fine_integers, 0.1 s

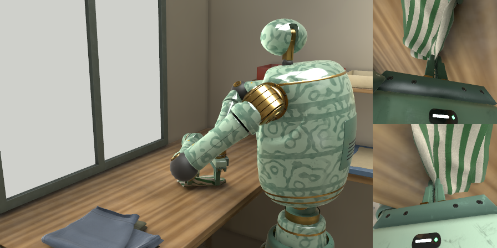R 381 -39 23, 6 -5 -100, 69 -72 8, 4. L 467 44 39, 27 -29 -92, -64 66 -39, 4. Base. Camera -359 1367 685, 52 -82 -25, -84 -53 -1
38107,-3902,2285,28485,11494,513,428,46697,4395,3890,-11025,27279,-5625,405,0,0,0

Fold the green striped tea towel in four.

38035,-3933,3183,28354,11433,607,0,46848,4254,5068,-11112,27506,-5054,0,-6,5,3
